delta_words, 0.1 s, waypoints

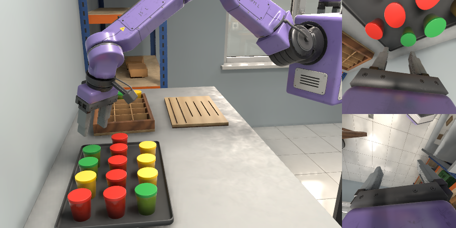R 709 123 1521, 0 100 0, -85 0 -53, 94. L -205 316 775, -26 95 19, -58 1 -82, 56. Base. Camera 425, 0 35 94, 100 1 0

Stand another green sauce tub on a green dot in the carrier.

R right 1 L down 15 near 25 tipleft 1 B500500500
